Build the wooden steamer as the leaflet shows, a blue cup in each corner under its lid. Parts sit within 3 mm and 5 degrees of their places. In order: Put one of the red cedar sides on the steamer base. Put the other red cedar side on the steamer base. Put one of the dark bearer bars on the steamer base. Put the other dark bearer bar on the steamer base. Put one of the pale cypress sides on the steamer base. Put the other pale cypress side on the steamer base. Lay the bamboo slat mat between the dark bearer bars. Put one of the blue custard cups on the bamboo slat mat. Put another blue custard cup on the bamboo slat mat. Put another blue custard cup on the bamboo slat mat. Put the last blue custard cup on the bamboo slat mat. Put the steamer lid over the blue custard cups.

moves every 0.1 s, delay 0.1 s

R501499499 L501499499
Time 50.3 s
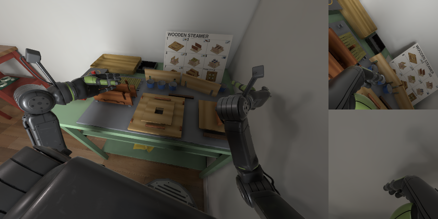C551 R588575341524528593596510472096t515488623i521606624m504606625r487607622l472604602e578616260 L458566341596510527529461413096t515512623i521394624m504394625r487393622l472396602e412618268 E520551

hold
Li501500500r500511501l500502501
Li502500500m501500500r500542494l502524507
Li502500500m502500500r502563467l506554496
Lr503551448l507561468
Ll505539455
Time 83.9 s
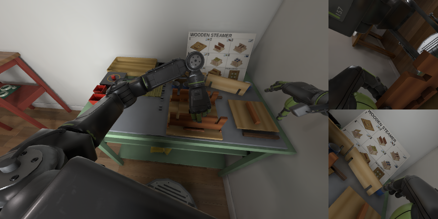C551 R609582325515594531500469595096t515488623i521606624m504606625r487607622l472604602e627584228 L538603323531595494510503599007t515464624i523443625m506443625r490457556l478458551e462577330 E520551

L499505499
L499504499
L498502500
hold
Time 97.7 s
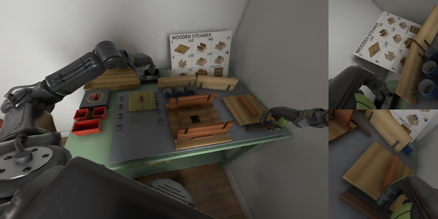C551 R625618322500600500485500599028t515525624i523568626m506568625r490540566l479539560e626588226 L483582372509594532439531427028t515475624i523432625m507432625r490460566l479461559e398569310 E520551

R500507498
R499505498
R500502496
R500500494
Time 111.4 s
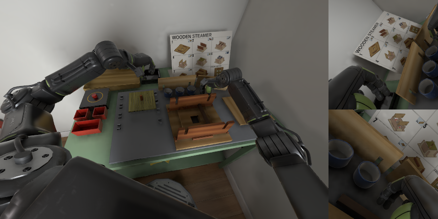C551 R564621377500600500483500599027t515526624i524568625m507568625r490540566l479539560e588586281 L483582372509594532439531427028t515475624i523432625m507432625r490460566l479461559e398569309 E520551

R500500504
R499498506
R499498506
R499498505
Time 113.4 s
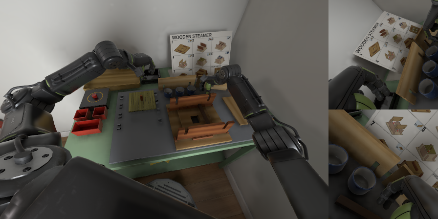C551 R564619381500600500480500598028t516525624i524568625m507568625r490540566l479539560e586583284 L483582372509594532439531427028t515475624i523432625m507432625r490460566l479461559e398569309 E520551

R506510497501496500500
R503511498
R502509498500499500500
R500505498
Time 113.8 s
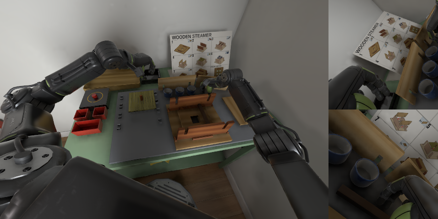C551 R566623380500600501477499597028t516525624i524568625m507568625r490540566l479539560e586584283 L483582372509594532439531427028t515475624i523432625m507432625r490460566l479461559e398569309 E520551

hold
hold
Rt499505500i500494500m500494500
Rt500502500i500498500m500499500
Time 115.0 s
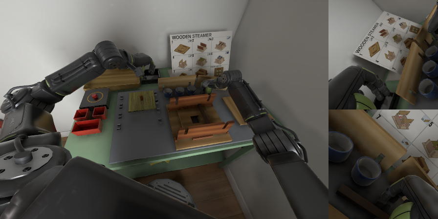C551 R566624380500600500477500597013t515531624i524559626m507559626r490540566l478539560e586585283 L483582372509594532439531427028t515475624i523432625m507432625r490460566l479461559e398569309 E520551

Rt502520493i498490496m499492496r500500497l501500497
Rt502522492i498489496m499490495r500500497
R501498498t502522492i498488496m500489495r500500497l501501497
R501494498r500500497
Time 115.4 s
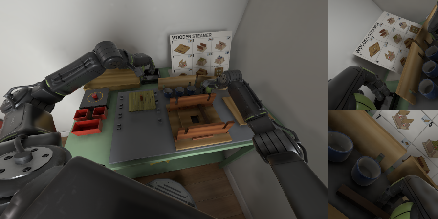C551 R566624380500600500477500597010t515534624i524558625m506559625r490540563l479539557e586585283 L483582372509594532439531427028t515475624i523432625m507432625r490460566l479461559e398569309 E520551

R500489499r500500497l500500498
R500482499t502520493i497490496m499490496r500500497l500500498
R500476498500499500500t502518493i497491496m498491496l500500498
R499466495500497500500t502517495i498492497m499492497r500501497l500501498e507485503
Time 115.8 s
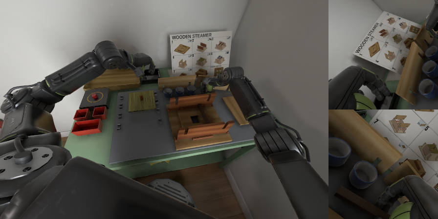C551 R566619380500600500476500597010t515533624i524557625m507558625r490540560l479540554e586583283 L483582372509594532439531427028t515475624i523432625m507432625r490460566l479461559e398569309 E520551

R495457490500495500500t502515495i499492497m499493497l500501498e509483503
R491452484500491500500l500501498e510484501
R487455478500486500500r499501499
R485463474500483500500i498492497r499501499l500501499
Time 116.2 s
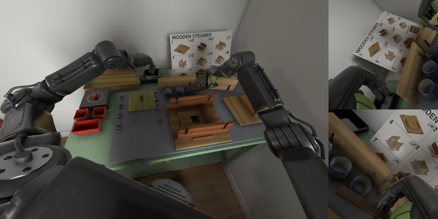C551 R563601375500600501466499594010t515533624i524558625m506559625r491541557l478541552e590577284 L483582372509594532439531427028t515475624i523432625m507432625r490460566l479461559e398569309 E520551

R484471472499482500500
R483479471499482500500
R482484471500481501500r500502499
R483489471500481501500
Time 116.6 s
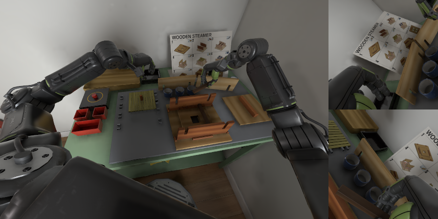C551 R555590364501600501443500582010t515533624i524558625m506558625r490542556l478542551e594575282 L483582372509594532439531427028t515475624i523432625m507432625r490460566l479461559e398569309 E520551

R483492471499482500500
R482495471499482500500
R482497472499481500500
R483500472500481501500
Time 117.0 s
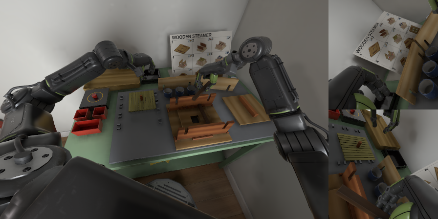C551 R548587352500600501423500564010t515533624i524558625m506558625r490543556l478542551e596577281 L483582372509594532439531427028t515475624i523432625m507432625r490460566l479461559e398569309 E520551

R483502472500482501500
R484505472499482500500
R484507472499482500500
R484510473500483500500
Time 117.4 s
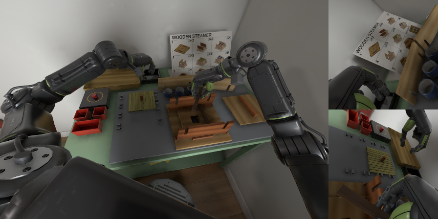C551 R540589341500600501409500540010t515533624i524558625m506558625r490543556l478542551e596580280 L483582372509594532439531427028t515475624i523432625m507432625r490460566l479461559e398569310 E520551

R485513476500485500500
R490514483499489500500
R495512490499493500500
R498507495
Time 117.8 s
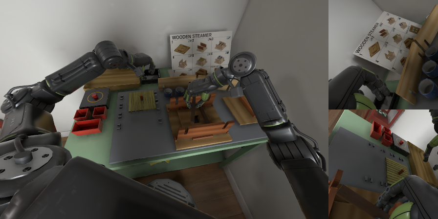C551 R535595333500600500402500522010t515533624i524558625m506558625r490543556l478542551e595585278 L483582372509594532439531427028t515475624i523432625m507432625r490460566l479461559e398569310 E520551

hold
R500499498
hold
R501499499
R501500502501501501500
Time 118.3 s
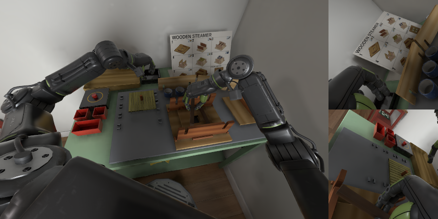C551 R534596332500600500402500520010t515533624i524558625m506558625r490543556l478542551e594586277 L483582372509594532439531427028t515475624i523432625m507432625r490460566l479461559e398569310 E520551

R501502505
R501502505501502501500
R500503504501502501500
R500509502
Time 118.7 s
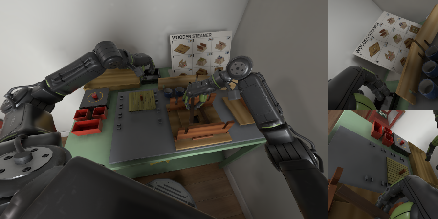C551 R534597334499600501403498523010t515533624i524558625m506558625r490543556l478542551e594587277 L483582372509594532439531427028t515475624i523432625m507432625r490460566l479461559e398569310 E520551

R500515500500499500500
R500516499500494500500t503516495m500492496
R500515499501489501500
R499515498501485501500
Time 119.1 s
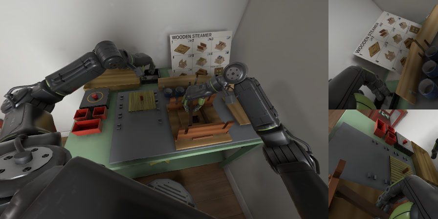C551 R534604335498600502401498515010t516533624i524558625m507558625r490543556l478542551e593590276 L483582372509594532439531427028t515475624i523432625m507432625r490460566l479461559e398569310 E520551

R499516498500483500500e497495505
R499515499500483500500e500489506
R500513499500486500500
R501510499500491500500
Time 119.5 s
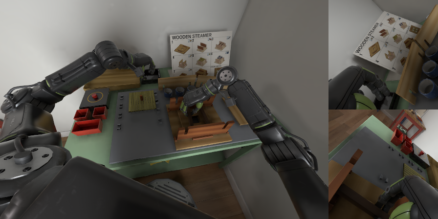C551 R533611335498600501400498493010t516533624i524558625m507558625r490543556l478542551e592588278 L483582372509594532439531427028t515475624i523432625m507432625r490460566l479461559e398569310 E520551

R500509499500495500500
R500508498
R500508498
R501504499
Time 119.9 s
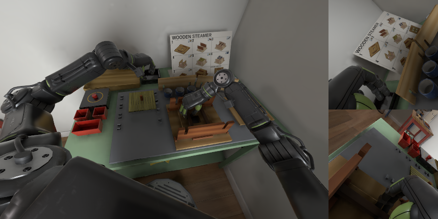C551 R533616335498600501401498487010t516533624i524558625m507558625r490543556l478542551e591589278 L483582372509594532439531427028t515475624i523432625m507432625r490460566l479461559e398569309 E520551

hold
hold
hold
Rt501509498i499496499m499496499 L505496502499498499500m500499500
Rt499500500i500499500m500499500 L510494506497495498500
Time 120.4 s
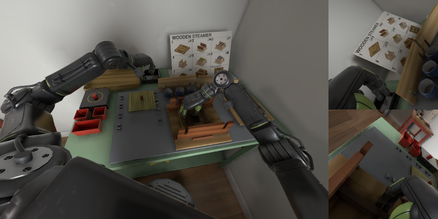C551 R533616335498600501401498487010t516533624i524558625m507558625r490543556l478542551e591589278 L483582372509594532439531427028t515475624i523432625m507432625r490460566l479461559e398569310 E520551

Rt500498500i500502500m500502500 L517496511496490497500
Rt500496500i500504500m500504500 L522500515496487496500
Rt500493500i500509500m500509500r500499502l500499501 L526503517496485494500
R501498498t500494500i500508500r500500504l501498505 L527505517496484493500
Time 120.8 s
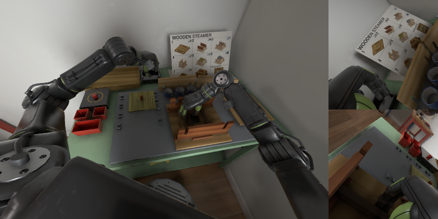C551 R533616335498600501401498487017t515529624i524561626m507561625r490543556l478542551e591589278 L491582378510596528454529416028t515475624i523432625m507431625r490460566l479461559e412573319 E520551

R501489498t500498500i500505500m500505500r500499504l500499503 L527506517497484493500
R503481498501501500500m500501500r500497504l501499505 L527507518497484492500
R512479498504506501500r500497504l500499504 L526509518496485492500
R523483497507511503500r500499504 L526510518494485493500
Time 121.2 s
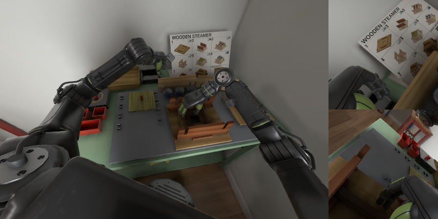C551 R534612335498600502401498487027t515526625i524567626m507568626r490542560l478540555e591588278 L501584385514596525475528407028t515475624i523432625m507431625r490460566l479461559e423577324 E520551

R530486496509515504500r500501503l500499502 L525510517493486493500
R532487496509516503500r500500502 L524511516492487493500
R532489496509516502500r500500502l501500501 L521512515491488492500
R531490497508517502500 L519512515490488491500
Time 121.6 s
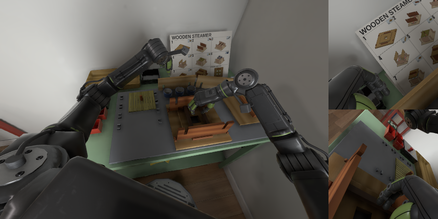C551 R545606334495599514400494507026t515526625i524567626m507567626r490541565l478539559e602590269 L511590393520596518497519402028t515475624i523432625m507431625r490460566l479461559e438579328 E520551

R532490497508517502500 L518514514491489491500
R532490498507517501500 L516515512492491492500
R533490498506517501500 L511515508494494494500
R533490498506517501500 L506513504497496496500
